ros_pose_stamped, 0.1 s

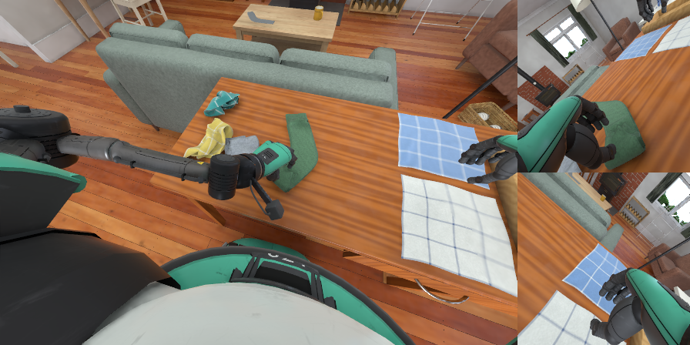R 444 -414 896, 1 0 -100, 100 0 1, 40, tips 15 19 124, 21 74 125, 4 74 125, -12 75 121, -28 77 109. L 357 27 852, 24 -15 -96, -82 50 -28, 32, tips 15 -23 124, 21 -70 125, 4 -70 125, -12 -71 122, -28 -73 109. Base. Head 15 55. Camera 120 19 1276, 45 15 -88, 26 -97 -3
right_pose: {position: {x: 0.4443, y: -0.4139, z: 0.8958}, orientation: {x: 0.708, y: 0.706, z: 0.003, w: 0.003}}
right_gripper: {position: 0.0399}
right_thumb: {thumb_x: 0.0153, thumb_y: 0.0192, thumb_z: 0.1237}
right_index: {index_x: 0.0208, index_y: 0.0739, index_z: 0.1251}
right_middle: {middle_x: 0.0042, middle_y: 0.0743, middle_z: 0.1247}
right_ring: {ring_x: -0.0123, ring_y: 0.0748, ring_z: 0.1213}
right_little: {little_x: -0.0280, little_y: 0.0766, little_z: 0.1095}
left_pose: {position: {x: 0.3573, y: 0.0269, z: 0.8521}, orientation: {x: -0.486, y: 0.862, z: -0.126, w: 0.068}}
left_gripper: {position: 0.0319}
left_thumb: {thumb_x: 0.0147, thumb_y: -0.0233, thumb_z: 0.1243}
left_index: {index_x: 0.0209, index_y: -0.0702, index_z: 0.1252}
left_middle: {middle_x: 0.0039, middle_y: -0.0703, middle_z: 0.1252}
left_ring: {ring_x: -0.0124, ring_y: -0.0707, ring_z: 0.1216}
left_little: {little_x: -0.0277, little_y: -0.0728, little_z: 0.1092}
base: {forward: 0.0000, left: 0.0000, turn_left: 0.000}
head: {pan: 0.261, tilt: 0.961}

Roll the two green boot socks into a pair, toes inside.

right_pose: {position: {x: 0.4446, y: -0.4142, z: 0.8955}, orientation: {x: 0.708, y: 0.706, z: 0.002, w: 0.003}}
right_gripper: {position: 0.0395}
right_thumb: {thumb_x: 0.0154, thumb_y: 0.0192, thumb_z: 0.1237}
right_index: {index_x: 0.0208, index_y: 0.0737, index_z: 0.1251}
right_ring: {ring_x: -0.0123, ring_y: 0.0749, ring_z: 0.1213}
right_little: {little_x: -0.0279, little_y: 0.0765, little_z: 0.1093}
left_pose: {position: {x: 0.3448, y: 0.0324, z: 0.8414}, orientation: {x: -0.481, y: 0.857, z: -0.162, w: 0.085}}
left_gripper: {position: 0.0320}
left_thumb: {thumb_x: 0.0150, thumb_y: -0.0239, thumb_z: 0.1243}
left_index: {index_x: 0.0208, index_y: -0.0703, index_z: 0.1252}
left_middle: {middle_x: 0.0039, middle_y: -0.0698, middle_z: 0.1252}
left_ring: {ring_x: -0.0124, ring_y: -0.0708, ring_z: 0.1216}
left_little: {little_x: -0.0277, little_y: -0.0721, little_z: 0.1093}
